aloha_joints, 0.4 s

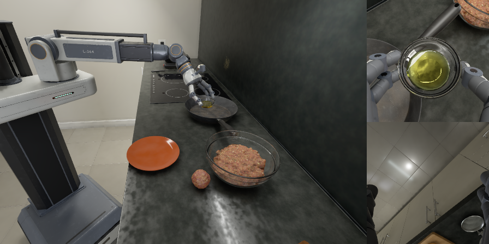R joints 16 111 158 0 -111 -106, 569 -319 288, 0 0 -100, 0 100 0, 126, tips 0 -75 146, 12 74 147, -12 74 147. L joints 38 89 111 32 -56 41, 644 492 144, 71 -1 -71, -1 -100 1, 65, tips 0 44 145, 12 -40 147, -12 -36 147. Torso joints 715. Camera 999 -162 473, -50 69 -52, 80 60 3
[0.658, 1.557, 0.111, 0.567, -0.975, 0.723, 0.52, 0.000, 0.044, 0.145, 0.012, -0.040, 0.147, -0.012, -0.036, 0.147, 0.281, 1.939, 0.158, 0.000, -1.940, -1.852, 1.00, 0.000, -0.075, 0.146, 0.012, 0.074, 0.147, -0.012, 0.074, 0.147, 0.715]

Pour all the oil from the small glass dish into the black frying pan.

[0.857, 1.516, 0.157, 0.712, -1.129, 0.402, 0.40, 0.000, 0.030, 0.144, 0.012, -0.027, 0.146, -0.012, -0.026, 0.146, 0.281, 1.939, 0.158, -0.001, -1.940, -1.852, 1.00, 0.000, -0.075, 0.146, 0.012, 0.074, 0.147, -0.012, 0.074, 0.147, 0.715]
